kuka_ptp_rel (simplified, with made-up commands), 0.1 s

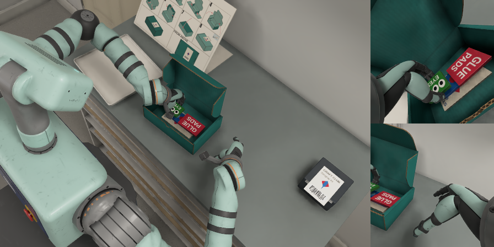R joints 14 42 -7 126 65 -75 65, 465 -198 125, 13 51 -85, 99 0 15, 61, tips 13 -10 103, 13 89 104, 5 37 62. L joints 85 39 -93 108 67 -91 133, 488 54 61, 0 0 -100, -100 -9 0, 41, tips 13 -11 105, 18 -65 105, 4 -66 105. Torso joints 250. Base. Camera -15 -462 1110, 39 36 -85, 72 -69 4

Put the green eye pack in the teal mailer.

R: PTP_REL {A1 0.05, A2 0.01, A3 0.00, A4 0.00, A5 0.02, A6 -0.04, A7 0.03}
R: GRIP(61.0)
L: PTP_REL {A1 -0.52, A2 -0.62, A3 -0.39, A4 -1.16, A5 -0.49, A6 0.67, A7 -0.42}
L: GRIP(26.2)
